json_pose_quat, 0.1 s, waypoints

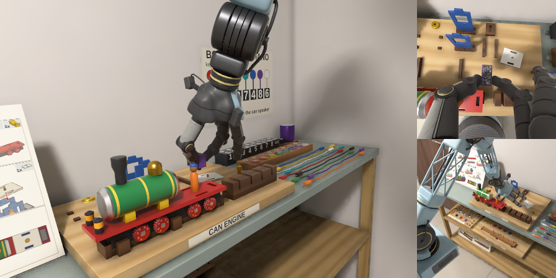R 745 58 127, 48 4 -88, 11 -99 2, 15, tips 0 -20 175, 30 104 173, 0 18 178, -30 98 175. Camera 229 402 280, 80 -57 -19, -59 -81 -6
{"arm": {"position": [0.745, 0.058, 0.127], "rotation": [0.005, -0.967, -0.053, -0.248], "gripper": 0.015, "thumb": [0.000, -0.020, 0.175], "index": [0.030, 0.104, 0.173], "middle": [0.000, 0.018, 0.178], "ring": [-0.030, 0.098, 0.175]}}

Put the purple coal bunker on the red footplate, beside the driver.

{"arm": {"position": [0.716, 0.057, 0.128], "rotation": [0.013, -0.968, -0.058, -0.244], "gripper": 0.001, "thumb": [0.000, 0.003, 0.165], "index": [0.030, 0.103, 0.173], "middle": [0.000, -0.018, 0.159], "ring": [-0.030, 0.097, 0.176]}}
